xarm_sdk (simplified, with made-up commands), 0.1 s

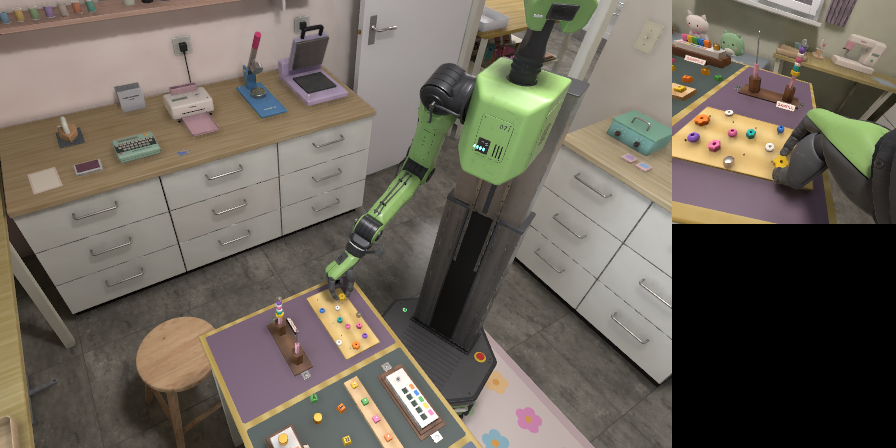R 387 -222 811, 15 27 -95, 86 -51 0, 9, tips 15 30 124, 15 64 126, 7 44 68, -10 41 60. Base. Camera 1085 235 1925, -58 -42 -70, -62 79 5
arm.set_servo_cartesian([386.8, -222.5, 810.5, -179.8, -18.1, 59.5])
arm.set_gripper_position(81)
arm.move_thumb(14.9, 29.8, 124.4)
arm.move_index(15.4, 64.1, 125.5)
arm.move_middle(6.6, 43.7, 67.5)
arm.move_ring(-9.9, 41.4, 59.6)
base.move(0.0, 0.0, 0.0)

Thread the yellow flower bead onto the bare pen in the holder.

arm.set_servo_cartesian([393.2, -222.9, 838.9, -179.8, -17.9, 59.3])
arm.set_gripper_position(0)
arm.move_thumb(15.7, 34.3, 123.3)
arm.move_index(15.3, 59.7, 124.3)
arm.move_middle(6.5, 43.6, 67.3)
arm.move_ring(-9.9, 41.5, 60.1)
